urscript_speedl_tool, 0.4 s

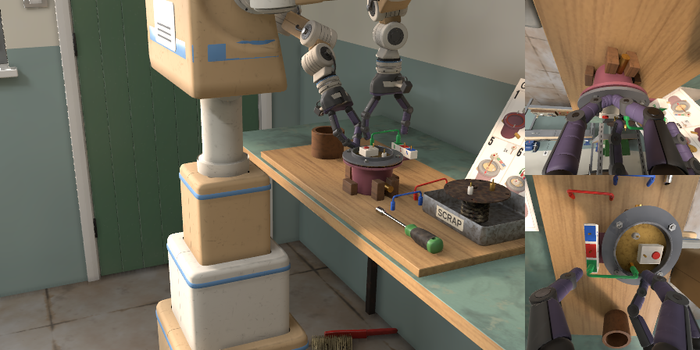R 300 437 1527, 1 100 -2, -93 0 -37, 88, tips 0 -53 146, 0 52 147. L 223 469 1532, 36 82 -45, 79 -1 62, 0, tips 0 6 144, 0 -4 145. Base. Camera 591, 0 34 94, 100 1 0

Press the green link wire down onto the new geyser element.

speedl(in_tool([0.002, 0.002, -0.042, -0.17, 0.00, 0.02]), a=5) # right
rq_move(126) # right
set_thumb([0.000, 0.030, 0.000]) # right
set_index([0.000, -0.031, 0.000]) # right
speedl(in_tool([0.000, 0.000, 0.000, 0.00, 0.00, 0.00]), a=5) # left
rq_move(255) # left
set_thumb([0.000, 0.000, 0.000]) # left
set_index([0.000, 0.000, 0.000]) # left
set_base([0.000, 0.000, 0.000])
